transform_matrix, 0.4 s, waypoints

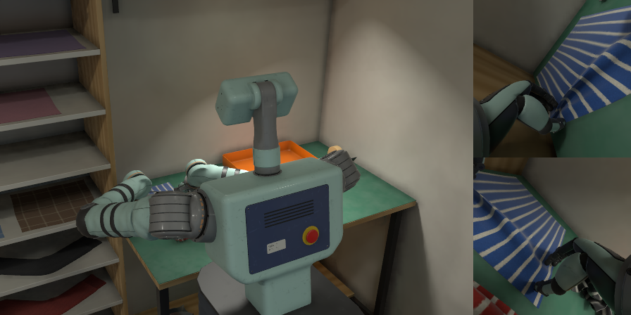R 633 -34 13, 2 0 -100, 100 -7 2, 36, tips 13 8 104, 18 52 106, 3 62 106. L 643 171 12, 1 8 -100, -100 -3 -1, 23, tips 12 -19 104, 17 -53 104, 3 -56 105. Base. Camera -886 624 1013, 78 -44 -44, -48 -87 2
right matrix: 0.071 0.997 0.024 0.633 0.997 -0.071 -0.003 -0.034 -0.001 0.024 -1.000 0.013; gripper: 0.036; thumb: 0.013 0.008 0.104; index: 0.018 0.052 0.106; middle: 0.003 0.062 0.106
left matrix: 0.034 -0.999 0.011 0.643 -0.996 -0.033 0.085 0.171 -0.084 -0.014 -0.996 0.012; gripper: 0.023; thumb: 0.012 -0.019 0.104; index: 0.017 -0.053 0.104; middle: 0.003 -0.056 0.105
base: 0.000 0.000 0.000

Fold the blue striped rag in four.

right matrix: 0.071 0.997 0.018 0.633 0.997 -0.071 -0.005 -0.034 -0.003 0.018 -1.000 0.007; gripper: 0.012; thumb: 0.013 0.021 0.103; index: 0.017 0.043 0.103; middle: 0.003 0.058 0.105
left matrix: 0.034 -0.999 0.015 0.645 -0.996 -0.033 0.086 0.172 -0.085 -0.018 -0.996 0.008; gripper: 0.009; thumb: 0.013 -0.030 0.103; index: 0.017 -0.050 0.104; middle: 0.003 -0.054 0.104
